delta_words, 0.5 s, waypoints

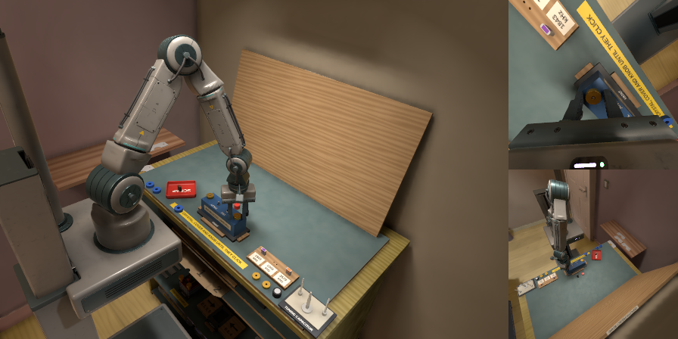R -7 788 885, 1 100 1, -99 1 -16, 36. Base. Camera 1700, 4 56 83, 100 -7 0

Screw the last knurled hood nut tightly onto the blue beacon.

R up 1 ccw 66 B500500500
